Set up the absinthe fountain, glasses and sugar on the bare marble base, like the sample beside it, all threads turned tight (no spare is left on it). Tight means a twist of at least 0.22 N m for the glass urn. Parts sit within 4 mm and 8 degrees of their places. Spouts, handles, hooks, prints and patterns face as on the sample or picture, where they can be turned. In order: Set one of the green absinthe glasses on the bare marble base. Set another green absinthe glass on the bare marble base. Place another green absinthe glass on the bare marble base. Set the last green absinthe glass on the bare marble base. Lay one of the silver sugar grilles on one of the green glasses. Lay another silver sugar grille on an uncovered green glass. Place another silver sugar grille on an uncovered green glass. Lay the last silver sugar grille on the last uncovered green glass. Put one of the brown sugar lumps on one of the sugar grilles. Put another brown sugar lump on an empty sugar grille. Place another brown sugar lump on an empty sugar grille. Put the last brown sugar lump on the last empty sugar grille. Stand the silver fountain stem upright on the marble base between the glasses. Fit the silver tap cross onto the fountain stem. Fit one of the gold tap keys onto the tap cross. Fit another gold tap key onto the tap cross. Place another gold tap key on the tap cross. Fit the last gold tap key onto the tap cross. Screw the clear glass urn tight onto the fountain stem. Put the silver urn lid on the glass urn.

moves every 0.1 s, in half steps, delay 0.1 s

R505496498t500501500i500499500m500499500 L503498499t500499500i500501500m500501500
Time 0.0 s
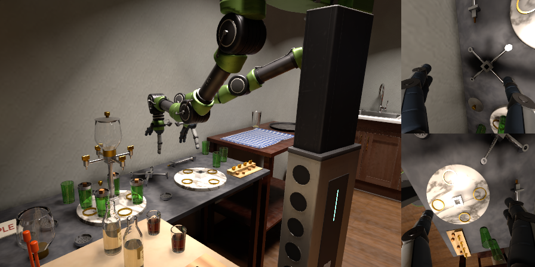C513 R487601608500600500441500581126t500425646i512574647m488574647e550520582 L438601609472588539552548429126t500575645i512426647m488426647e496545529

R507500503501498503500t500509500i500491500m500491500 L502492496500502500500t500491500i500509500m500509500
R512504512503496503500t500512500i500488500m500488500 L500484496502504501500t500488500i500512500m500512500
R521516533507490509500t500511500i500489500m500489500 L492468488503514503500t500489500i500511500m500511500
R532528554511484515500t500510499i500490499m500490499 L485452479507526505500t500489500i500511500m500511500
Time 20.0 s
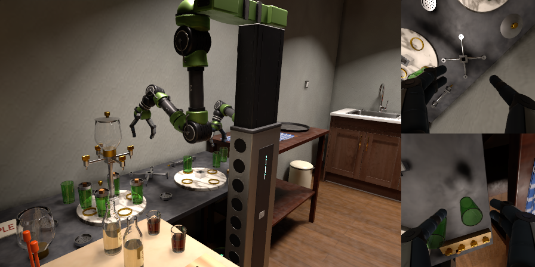C513 R532622691518598505580483558079t500452645i512548647m488547647e572569619 L426589601500600500401500514079t500549646i512453647m488453647e499569542

R538496486466578510500
R535498484466576510500
R528502484466570510500
R523506486470562509500
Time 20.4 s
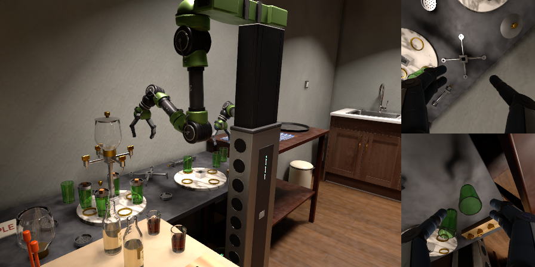C513 R538621688509598481598495521079t500452645i512548647m488547647e570569619 L426589601500600500401500514079t500549646i512453647m488453647e499569542

R517510490477548508500
R512510492484532506500
R507508494490518502500
R503504497
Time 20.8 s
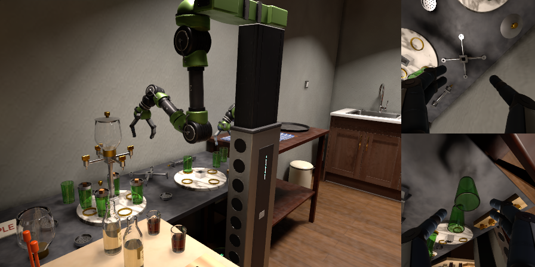C513 R541623686498594467600500495079t500452645i512548647m488547647e569569618 L426589601500600500401500514079t500549646i512453647m488453647e499569542

hold
hold
hold
R501510498502500501500t500505500i500496500m500496500
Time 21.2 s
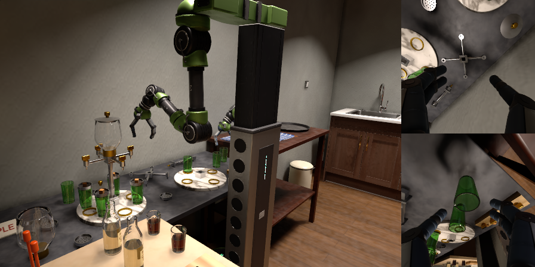C513 R541623686497594466600500493079t500452645i512548647m488547647e568569618 L426589601500600500401500514079t500549646i512453647m488453647e499569542

R499522497
R499538497t500505500i500495500m500496500
R498546499t500505500i500495500m500496500
R498544499t500505500i500495500m500496500
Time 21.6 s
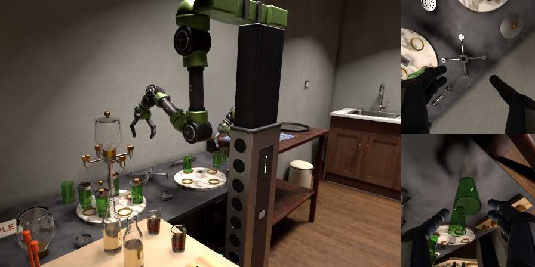C513 R540627686497594466600500493070t500457645i512543647m488544647e569568618 L426589601500600500401500514079t500549646i512453647m488453647e499569542

R498536499t500505500i500495500m500495500
R501524498t500505500i500495500m500495500
Rt500505500i500495500m500495500
Rt500505500i500495500m500495500
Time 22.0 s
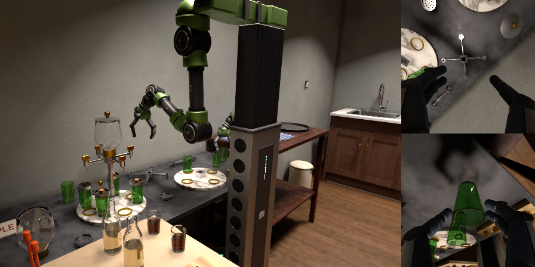C513 R540632686497594466600500493060t500462645i512538647m488539647e568569619 L426589601500600500401500514079t500549646i512453647m488453647e499569542

Rt500505500i500495500m500495500
Rt500505500i500495500m500494500
Rt500500499i500495500m500494500
Rt500499500i500499500m500494500
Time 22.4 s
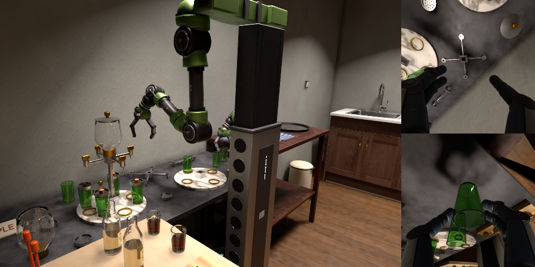C513 R540633686497594466600500493049t500467646i512533647m488533647e568569619 L426589601500600500401500514079t500549646i512453647m488453647e499569542

R501498498t500504499i500497499m500498499
R499492497t500511499i500495499m500496499
R494486498500498500500t500516497i500491498m500493498
R480476492500492500500i500490498m500490498
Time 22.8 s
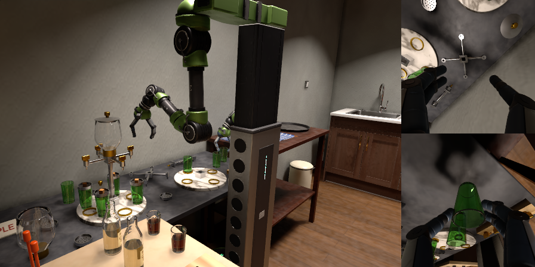C513 R540633686497594466600500493047t500468645i512532647m488532647e568569619 L426589601500600500401500514079t500549646i512453647m488453647e499569542

R459468485500484500500t500514497i500488498m500489498
R430464475500474500500
R406464465500464500500
R387468453500456500500
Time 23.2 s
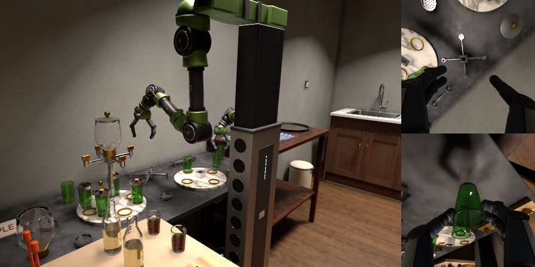C513 R535629684500594466600500500046t500469645i512532647m488532647e569569619 L426589601500600500401500514079t500549646i512453647m488453647e499569542

R380474444499450502500
R381476431499444502500
R389480417499438502500
R404480402499434502500
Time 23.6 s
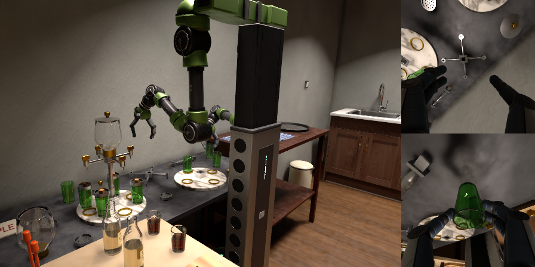C513 R514624675510594468595500530046t500469645i512532647m488532647e571569624 L426589601500600500401500514079t500549646i512453647m488453647e499569542

R423482388499430502500
R452484376499428502500
R478486370499428502500
R509490368497428501500
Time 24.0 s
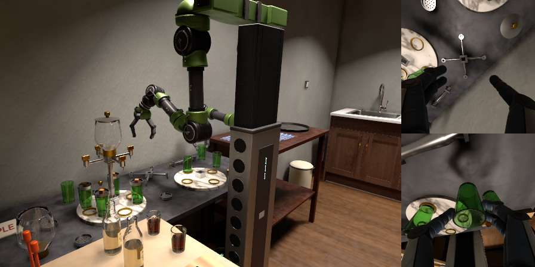C513 R503622658522594475577499564046t500469645i512532647m488532647e570569627 L426589601500600500401500514079t500549646i512453647m488453647e499569542

R533492369497432501500
R555496371497436501500
R569500379497440501500
R572504395497448501500
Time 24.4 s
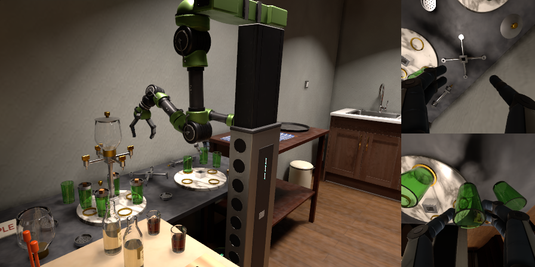C513 R507621637529594484548500587046t500469645i512532647m488532647e576569625 L426589601500600500401500514079t500549646i512453647m488453647e499569542

R568508414498456499500
R554510438498468499500
R537510459498478499500
R520506478
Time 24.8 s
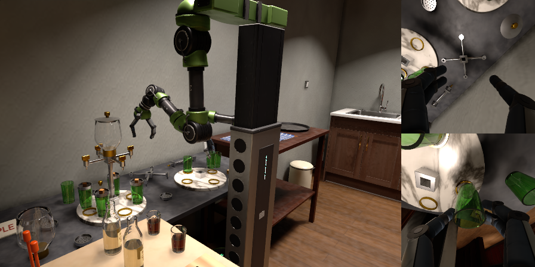C513 R517622625532594491528500596046t500469645i512532647m488532647e587567624 L426589601500600500401500514079t500549646i512453647m488453647e499569542

hold
R504500495
hold
hold
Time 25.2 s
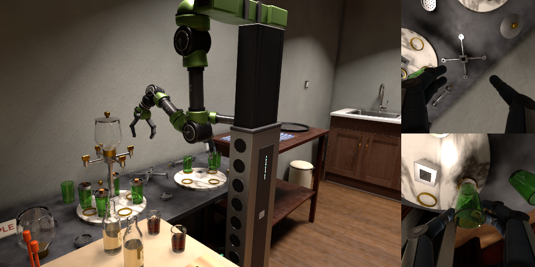C513 R519623622533594492523501597046t500469645i512532647m488532647e589567625 L426589601500600500401500514079t500549646i512453647m488453647e499569542

hold
R503500499
R503502499503500503500
R503504497
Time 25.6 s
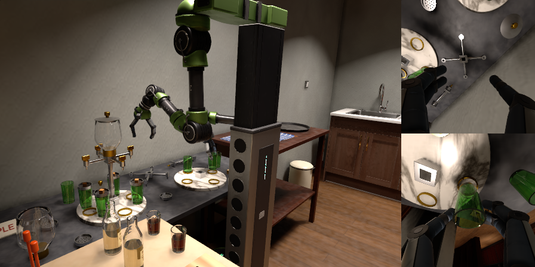C513 R519623622533594492523501597046t500469645i512532647m488532647e589567625 L426589601500600500401500514079t500549646i512453647m488453647e499569542

R503506497505500504500
R503506497505500504500
R503508499
R501510498
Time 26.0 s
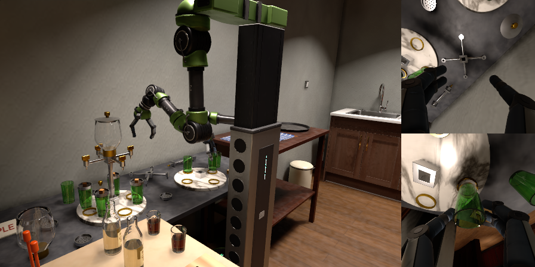C513 R519624622531595494523499597046t500469645i512532647m488532647e590566625 L426589601500600500401500514079t500549646i512453647m488453647e499569542

R501512498
R501512498
R501512498
R501512498
